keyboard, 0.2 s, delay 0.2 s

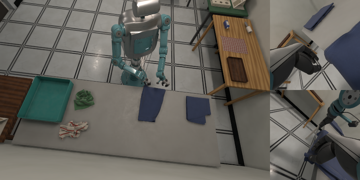R 221 1377 661, 0 100 0, 98 0 -21, 18, tips 15 30 124, 21 63 126, 4 63 125. L 441 1378 643, 0 100 0, -97 0 23, 18, tips 15 -30 124, 21 -63 125, 4 -63 125. Base. Camera 2195, 6 92 38, 100 -6 0

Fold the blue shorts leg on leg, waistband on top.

R> a2 r1 z14 thumb 0 -3 0 index 0 2 0 middle 0 3 0 L> d2 r1 z14 thumb 0 2 0 index 0 -3 0 middle 0 -3 0
